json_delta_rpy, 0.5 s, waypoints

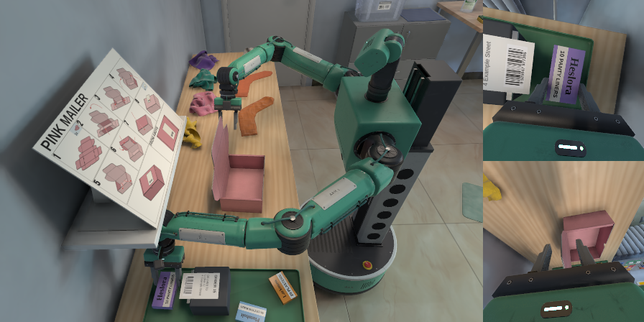R 616 -34 989, 2 42 -91, -100 2 -2, 50. L 753 581 851, 2 39 -92, 100 2 3, 60. Base. Camera 448 939 1734, 9 -71 -70, -100 -7 -5

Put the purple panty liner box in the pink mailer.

{"right": {"position": {"x": -0.5, "y": -0.1, "z": 0.4}}, "left": {"position": {"x": -26.1, "y": -29.4, "z": 80.7}, "rotation": {"roll": 16.6, "pitch": -4.2, "yaw": -29.5}, "grip": 0.53}}
